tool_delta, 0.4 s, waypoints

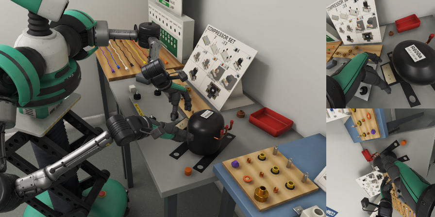R 49 462 694, 54 -25 80, 41 91 1, 29, tips 55 104 75, 27 143 97, 4 153 102, -17 145 98, -40 123 85. L 64 577 858, 13 97 -21, -58 -9 -81, 87, tips 15 6 124, 24 -94 126, 6 -98 125, -10 -41 66, -21 -39 60. Base. Camera 1485, 0 55 84, 100 1 0

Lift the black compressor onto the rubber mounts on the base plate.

R506553507502495502500t500501500i500500500m500500500r500500500l500500500 L516481489467508497478t499488500i500510500m500512500r500500499l500500500 B500500500
